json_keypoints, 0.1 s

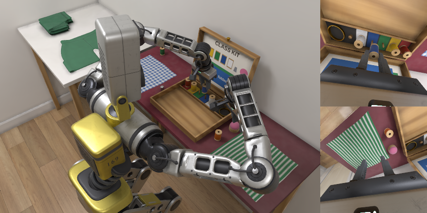R 364 -282 162, 19 -7 -98, 36 93 0, 40. L 509 5 90, 22 -1 -98, 6 100 0, 27. Base. Camera -286 -614 934, 45 55 -70, 75 -66 -3
{"right": {"points": [341.2, -273.3, 279.2, 352.8, -310.2, 161.7, 374.4, -254.1, 161.6]}, "left": {"points": [482.6, 5.7, 206.9, 510.0, 28.1, 89.9, 507.4, -18.5, 89.7]}, "base": [0.0, 0.0, 0.000]}

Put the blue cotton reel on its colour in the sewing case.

{"right": {"points": [341.2, -272.9, 279.2, 352.8, -309.7, 161.6, 374.4, -253.6, 161.5]}, "left": {"points": [483.1, -2.3, 204.1, 510.5, 17.8, 87.0, 507.7, -25.3, 86.9]}}
